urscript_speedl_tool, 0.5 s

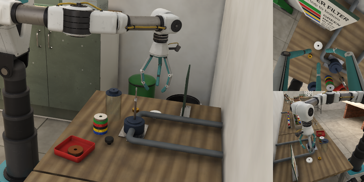R 115 599 1362, -1 100 0, -21 0 -98, 60, tips 0 -36 199, 32 18 199, -32 19 200. Base. Camera 739, 2 41 91, 100 -5 0

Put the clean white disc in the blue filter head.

speedl(in_tool([0.006, -0.008, 0.104, 0.00, 0.00, 0.00]), a=5)
rq_move(167)
set_thumb([0.000, 0.000, 0.000])
set_index([0.000, 0.000, 0.000])
set_middle([0.000, 0.000, 0.000])
set_base([0.000, 0.000, 0.000])
